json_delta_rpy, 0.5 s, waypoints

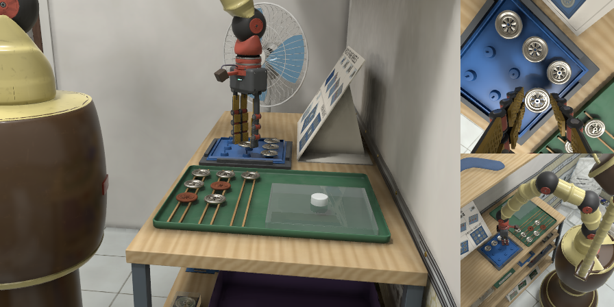R 533 175 65, 0 0 -100, 53 -85 0, 43. Camera 394 -990 388, 8 95 -30, 100 -8 0

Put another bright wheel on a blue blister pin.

{"arm": {"position": {"x": 1.0, "y": -0.3, "z": -12.6}, "grip": 0.25}}
